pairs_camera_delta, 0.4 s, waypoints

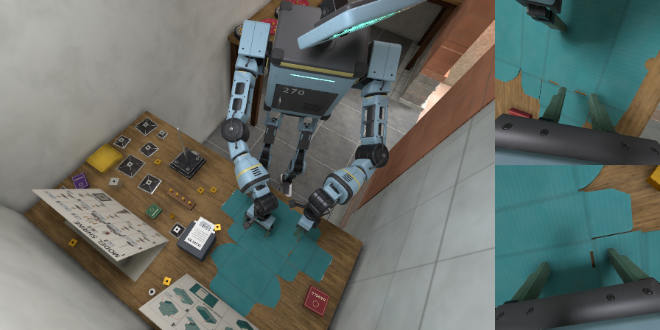R 37 274 1117, -16 62 77, -82 -51 24, 99. L 215 272 1063, -25 68 69, 53 -50 69, 39. Base. Camera 1116, 6 -50 -86

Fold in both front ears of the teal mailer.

R: position x=-1 y=+3 z=+13 rotation rx=+0.9 ry=-0.7 rz=-0.4 grip=+1 | L: position x=+18 y=-16 z=+24 rotation rx=+7.5 ry=+4.8 rz=-1.8 grip=-23 | base forward=+0 left=+0 turn_left=+0.0
